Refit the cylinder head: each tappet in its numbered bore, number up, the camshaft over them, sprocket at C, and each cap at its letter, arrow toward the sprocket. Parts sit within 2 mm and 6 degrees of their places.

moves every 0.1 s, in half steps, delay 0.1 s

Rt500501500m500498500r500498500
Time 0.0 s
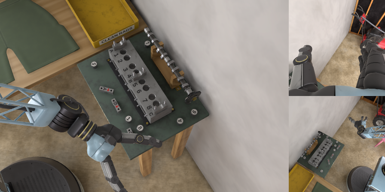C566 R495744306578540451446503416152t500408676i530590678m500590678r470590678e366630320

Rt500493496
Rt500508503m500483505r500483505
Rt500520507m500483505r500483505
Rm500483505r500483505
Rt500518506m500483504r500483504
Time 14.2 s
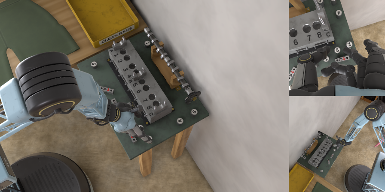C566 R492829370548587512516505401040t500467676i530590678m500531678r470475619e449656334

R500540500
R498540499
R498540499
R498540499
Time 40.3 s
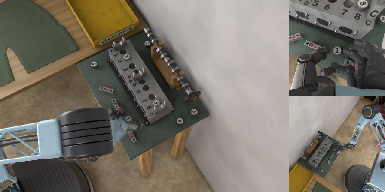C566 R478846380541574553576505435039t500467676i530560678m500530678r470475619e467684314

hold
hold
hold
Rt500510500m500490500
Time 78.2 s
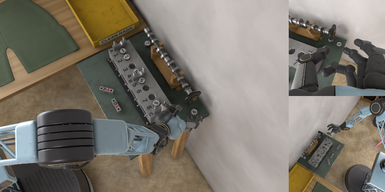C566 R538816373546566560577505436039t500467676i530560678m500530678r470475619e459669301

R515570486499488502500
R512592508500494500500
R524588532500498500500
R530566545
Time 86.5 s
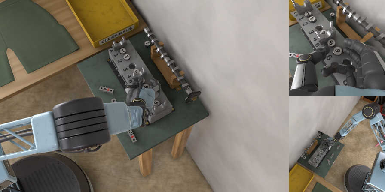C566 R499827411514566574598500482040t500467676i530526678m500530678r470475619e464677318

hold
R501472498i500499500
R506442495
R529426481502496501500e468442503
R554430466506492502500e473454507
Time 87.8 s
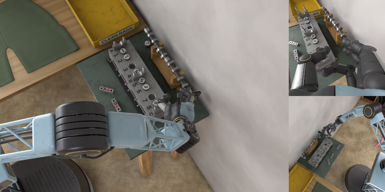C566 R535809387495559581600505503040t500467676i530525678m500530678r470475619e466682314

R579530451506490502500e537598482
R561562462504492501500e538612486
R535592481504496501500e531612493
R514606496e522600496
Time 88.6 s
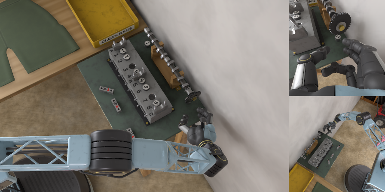C566 R551837378487555582599507511040t500467676i530525678m500530678r470475619e476719311

R494532557e502526530
R494514546
R496502526
hold
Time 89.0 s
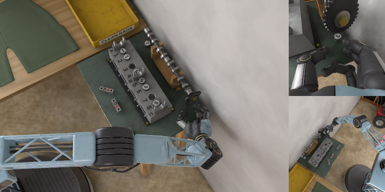C566 R550846388488555583599506510040t500467676i530525678m500530678r470475619e477727317

hold
hold
R499502516
R495504536
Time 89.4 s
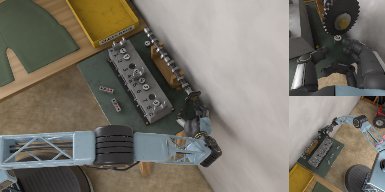C566 R550846389488555583599506510040t500467676i530525678m500530678r470475619e477727318

R494506546
R495504544
R496504541
R495504536
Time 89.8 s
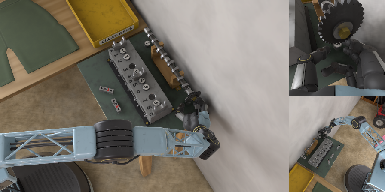C566 R549847398488555582599506510040t500467676i530525678m500530678r470475619e476728324

R497502524
hold
hold
hold
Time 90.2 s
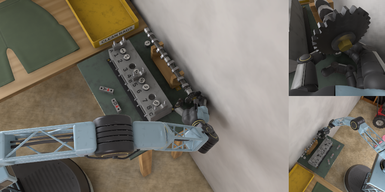C566 R549848402488555582599506510040t500467676i530525678m500530678r470475619e476728325

Rt500510500m500490500
hold
hold
Rt500505500m500494499
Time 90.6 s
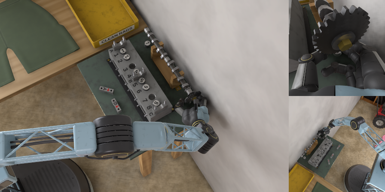C566 R549848402488555582599506510028t500473676i530525678m500524679r470475619e476728325

Rt500507499m500491498
Rt500510498m500488497
Rt500512497m500486495
Rt500513496m500484494
Rt500514495
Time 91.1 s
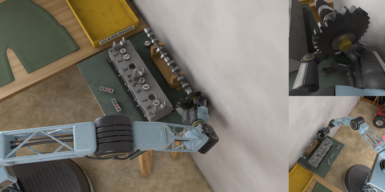C566 R549848402488555583599506510024t500476677i530525678m500524679r470475619e476728325

Rt500515495m500484495
hold
hold
R500498492e501498490
R502494480e502494480
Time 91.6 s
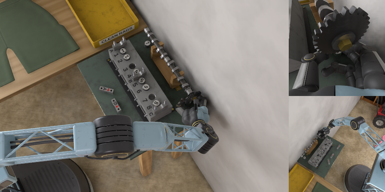C566 R549848402488555583599506510024t500477676i530525678m500525679r470475619e476728325

R505492456
R506492437
R508494425
R509486428
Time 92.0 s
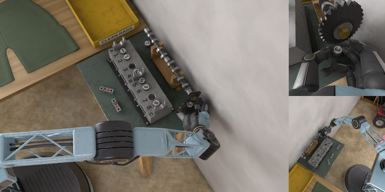C566 R550846392488555582599506510024t500478676i530525678m500525680r470475619e477726318

R505454447e499462468
R502420471e494430477
R501396490e489412486
R499390498
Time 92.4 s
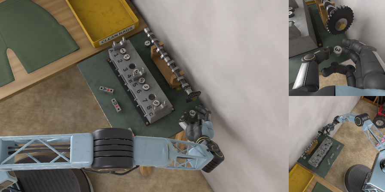C566 R551835382489555583599506510024t500478676i530525678m500525680r470475619e476714313

R494390505500502500500
R486394511500508500500
R473418521502520501500e467392490
R459448532502532501500e465398483
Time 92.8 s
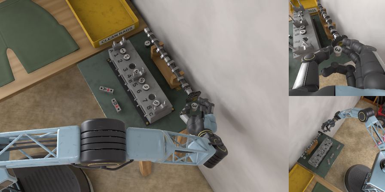C566 R550815383491555583600506507024t500478676i530525678m500525680r470475619e472697313

R451476538500536500500e465414483
R451488540500538500500
R451496540500538500500
R454498536500536500500
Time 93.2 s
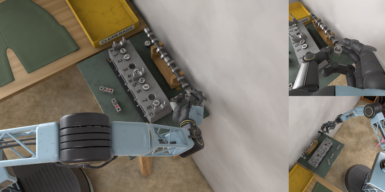C566 R540808391515555582597506478024t500478676i530525678m500525680r470475619e463676309

R459498532500530500500e487476467
R465498527500526500500e491486466
R468498524500524500500e491486487
R467498528500522500500e489478528
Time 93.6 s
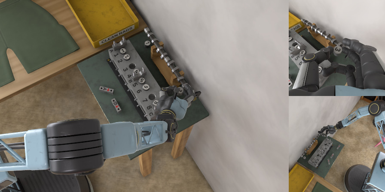C566 R532808398533555577590505457024t500478676i530525678m500525680r470475619e461672304

R468498530500522500500e486470561
R471498527500524500500e481466584
R469500526498526499500e476466593
R466498530499528498500e471468598
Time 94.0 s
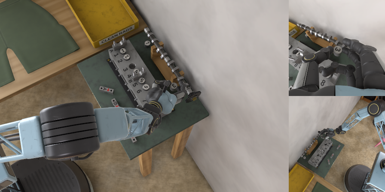C566 R527808403543555571583506445024t500478676i530525678m500525680r470475619e459667314

R463496533499532498500
R462496535500534500500
R459496538500534500500
R459498540499536498500
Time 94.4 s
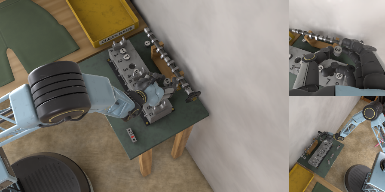C566 R519807409558555560570505428024t500478676i530525678m500526680r470475619e452661334

R458498542499538498500
R455498545498538499500
R456496543500540500500
R456496543501540498500
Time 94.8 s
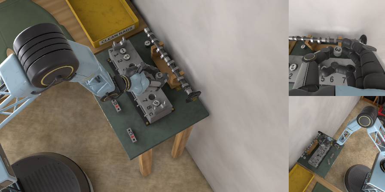C566 R511807416571556543549504413024t500478676i530525678m500526680r470475619e443658356

R455496545499540498500
R455496545498540499500
R455496545498540499500
R457496546501540498500
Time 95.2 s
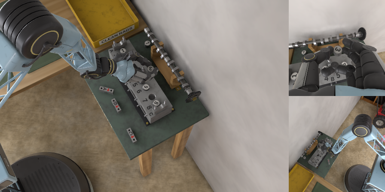C566 R500807425581556519520503402024t500478676i530525678m500526680r470475619e429659379

R457498548501540498500
R457498548500540500500
R457498548500540500500
R457510546500540500500
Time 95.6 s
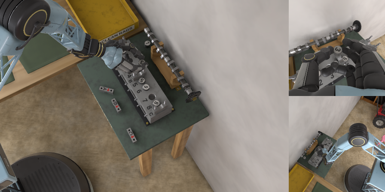C566 R491807434583556495492503400024t500478676i530525678m500526680r470475619e420663391

R460526544498538499500
R468550536498530499500
R478572525501520498500
R491574510501510498500
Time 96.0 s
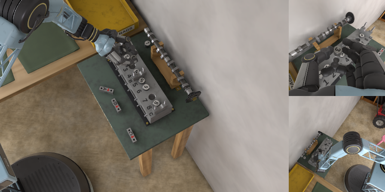C566 R483814441579556475469502405024t500478676i530525678m500526680r470475619e419677403

R499558504
R500530500
R499510498
hold
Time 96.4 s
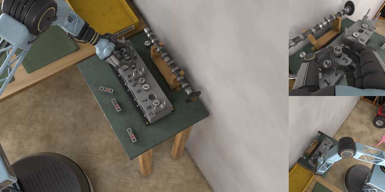C566 R482825442579555473466502406024t500478676i530525678m500526680r470475619e420684406

hold
hold
R500504500
R500508500
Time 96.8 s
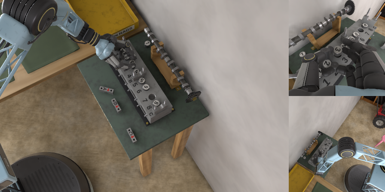C566 R482825442579555473466502406024t500478676i530525678m500526680r470475619e420684406

R500510500
R502508501
R500506500498500499500
R500506500
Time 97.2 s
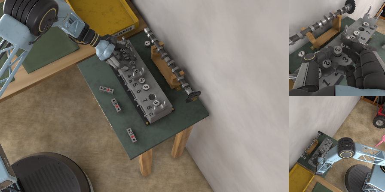C566 R482827442579555473466502406024t500478676i530525678m500526680r470475619e420686406

R500506500
R500504500e494500505
R500506500
R500500500
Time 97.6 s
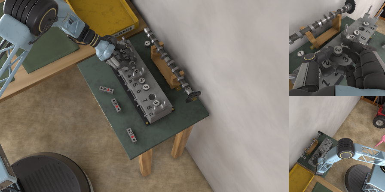C566 R482828442579555473466501406024t500479676i530525678m500526680r470475619e420687408

hold
hold
hold
hold
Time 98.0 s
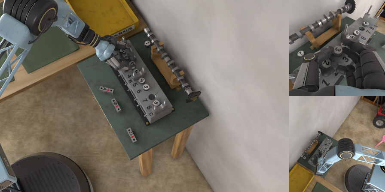C566 R482827442579555473466501406024t500479676i530525678m500526680r470475619e420687408

hold
hold
R501500498
R499502498
R499504498
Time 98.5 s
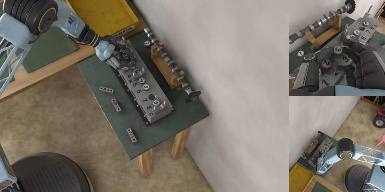C566 R482828442579555473466501406024t500479676i530525678m500526680r470475619e420687408

R499506498
R501506498
hold
hold
